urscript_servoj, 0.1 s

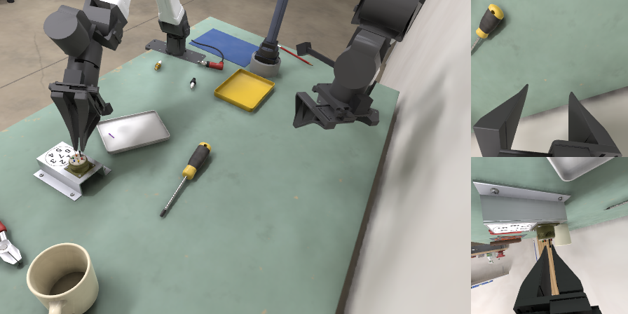R joints 3 30 95 -6 73 -10, 629 -229 83, 81 33 -48, -38 92 -1, 9. L joints 12 28 59 87 89 52, 428 182 166, 10 -4 -99, -64 76 -10, 75. Camera 974 135 555, -69 -12 -71, -32 94 15
servoj([0.0497, 0.5260, 1.6656, -0.0976, 1.2732, -0.1765]) # right
rq_move(224) # right
servoj([0.2106, 0.4902, 1.0259, 1.5192, 1.5518, 0.9142]) # left
rq_move(0) # left

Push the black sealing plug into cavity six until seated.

servoj([0.0497, 0.5233, 1.6517, -0.1012, 1.2723, -0.1305]) # right
rq_move(223) # right
